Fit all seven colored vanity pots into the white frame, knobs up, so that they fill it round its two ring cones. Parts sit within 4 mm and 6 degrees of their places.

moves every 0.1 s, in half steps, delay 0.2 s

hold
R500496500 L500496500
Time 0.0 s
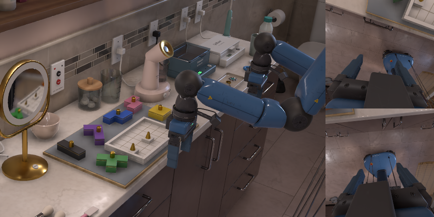C525 R601697686500600500539500592094e677663693 L533697586500600500539500592094e610656592

R500488500e500488500 L500488500e500488500
R500482500e500482500 L500482500e500482500
R500488500e502486500 L500488500e500486500
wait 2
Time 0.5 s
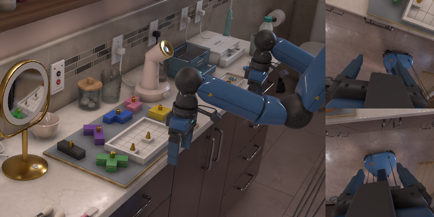C525 R601695686500600500539500592094e677660693 L533695586500600500539500592094e610654592

hold
B502502495
B506507483
B511514469
B515520456
B519524445
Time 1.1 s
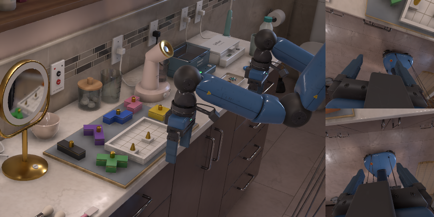C525 R601694688500600500542500591094e676660692 L529694590500600500542500591094e605654594

B523528436
B525530432
B525530430
B524528432
B522526437
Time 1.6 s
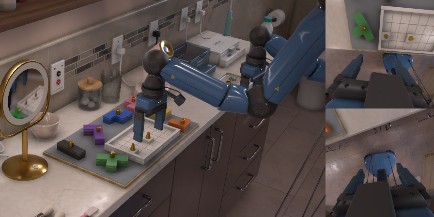C525 R597695698500600500562500578094e672660684 L505695619500600500562500578094e578654607

B519522446
B515518456
B510513469
B505507483
hold
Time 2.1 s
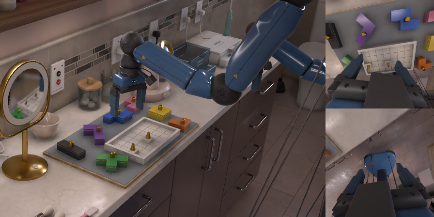C525 R596695709500600500577500564094e667660679 L490695651500600500577500564094e561654621

hold
hold
hold
hold
hold
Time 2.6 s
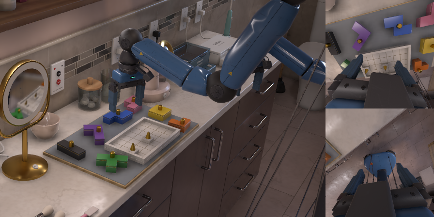C525 R598694709500600500578500562094e667660679 L490694654500600500578500562094e561654622

L497502511500494500479
L495500525500488500460
L490502544500482500460
L485508560500478500460
L481516570500476500460
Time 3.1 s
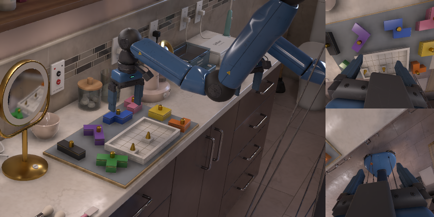C525 R597695709500600500578500562094e667660679 L488695658500600500574500567081e558652625

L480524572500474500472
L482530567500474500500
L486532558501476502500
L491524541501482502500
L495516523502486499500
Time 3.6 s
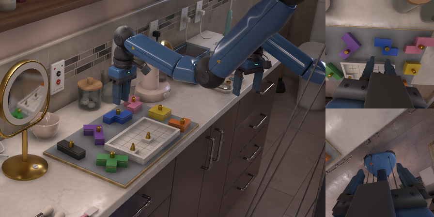C525 R597695709500600500578500562094e667660679 L483702676501600499556500583032e550645635

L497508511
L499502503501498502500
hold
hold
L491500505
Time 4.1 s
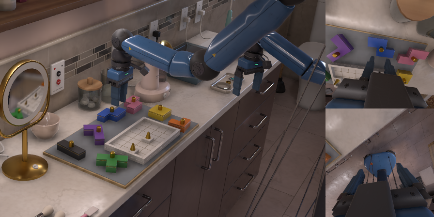C525 R597695709500600500578500562094e667660679 L482705681500600500548500588032e549644637

L482502510
L479512511
L481526510
L489532506
L496530502
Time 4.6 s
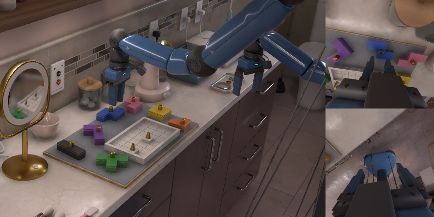C525 R597695709500600500578500562094e667660679 L479707683500600500548500587032e544640640

L502526499
L502520499
L500512500
hold
hold
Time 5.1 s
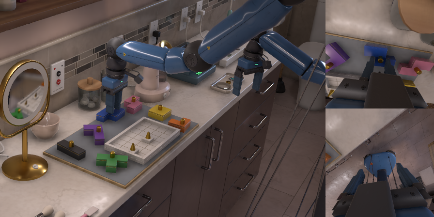C525 R597695709500600500578500562094e667660679 L478715684500600500548500587032e543638641

L502498499500500500468
hold
hold
hold
hold
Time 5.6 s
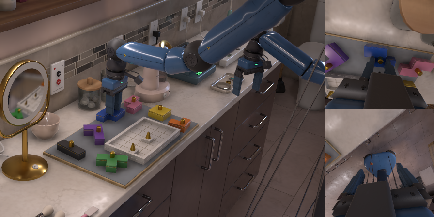C525 R597695709500600500578500562094e667660679 L478715684500600500548500587026e543638641

hold
hold
hold
L500484500
L500466500
L504442498
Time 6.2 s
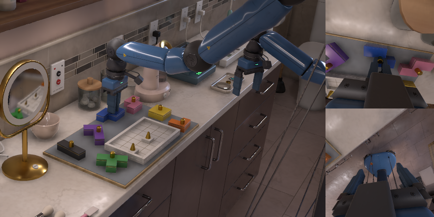C525 R597695709500600500578500562094e667660679 L478714684500600500548500587014e543639640

L512426493
L534438479
L558462464499502498500
L574484453
L583496448500502500500
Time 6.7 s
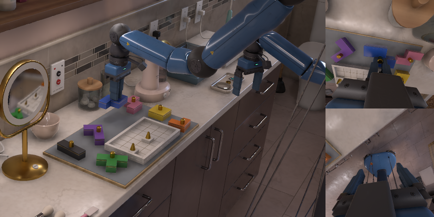C525 R597695709500600500578500562094e667660679 L483699681500600500549500587014e551646635

L587500446500504500500
L587500446
L587502446499502498500
L585504447499502498500
L575510453
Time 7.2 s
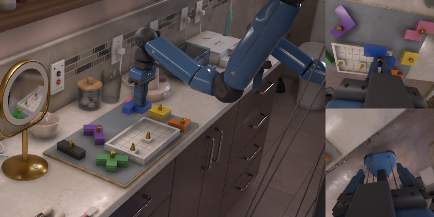C525 R597695709500600500578500562094e667660679 L506697666499600500551500586014e573658621

L560518463
L536526478
L513530491
L502520499
hold
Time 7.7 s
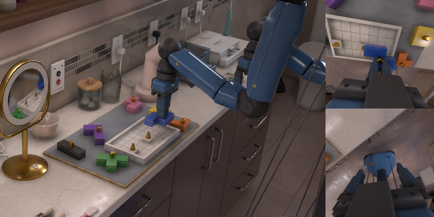C525 R597694709500600500578500562094e667660679 L521702657500600500551500586014e586660612

hold
hold
hold
hold
L502498499
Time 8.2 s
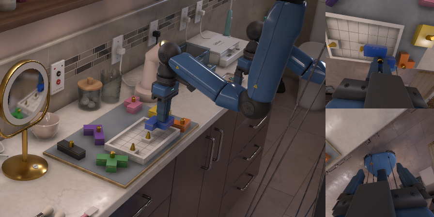C525 R597695709500600500578500562094e667660679 L521704657500600500551500586014e586660612

hold
hold
hold
L504498498500502500500
L507498496500504500500
L510498493500504500500
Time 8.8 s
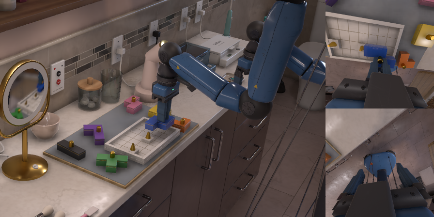C525 R597695709500600500578500562094e667660679 L521704657500600500552500586014e586660612

L508500493
L505504497500502500500
L502508499
L502514499
L502518499
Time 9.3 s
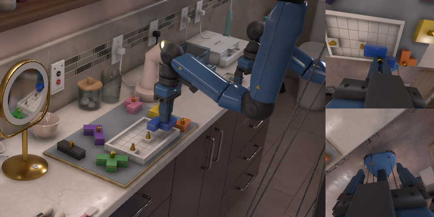C525 R597695709500600500578500562094e667660679 L523704655500600500554500584014e588661611

L500518500
L500516500
L502516499
L502512499
L500508500
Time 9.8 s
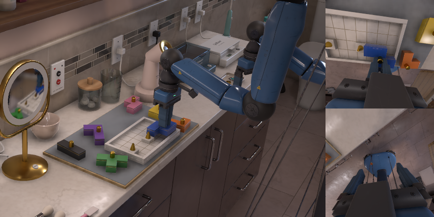C525 R597695709500600500578500562094e667660679 L523709655500600500554500584014e589661610

L500506500
hold
hold
hold
L502500499500500500513
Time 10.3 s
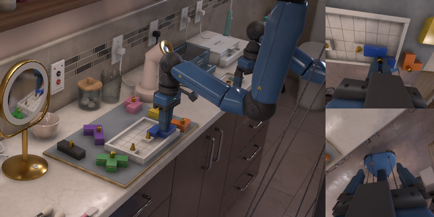C525 R597695709500600500578500562094e667660679 L523712655500600500554500584014e589661610

hold
hold
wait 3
L500490500
L500476500
L499468512
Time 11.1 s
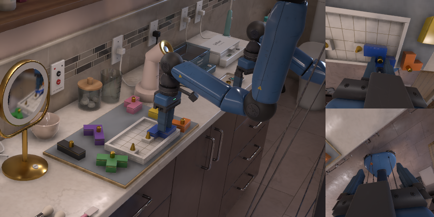C525 R597695709500600500578500562094e667660679 L524711655500600500554500584027e589661610

L498468530500498500500
L494476556500494500505
L492490582500490500500
L492498598500488500500
L492500602500486500500
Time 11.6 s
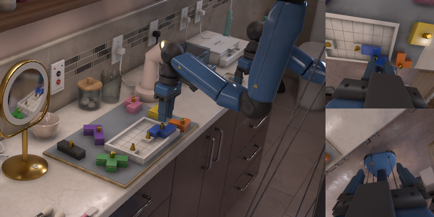C525 R597695709500600500578500562094e667660679 L523704664500600500551500586027e582660616

L492500602500486500500
L492502598502486499500
L493506579502488499500
L495512553503492501500
L497510529503494501500
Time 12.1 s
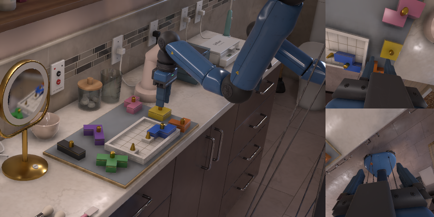C525 R597695709500600500578500562094e667660679 L520705692500600499540500592032e571654633

L500504509
L501500502500500500500
hold
hold
L499514498
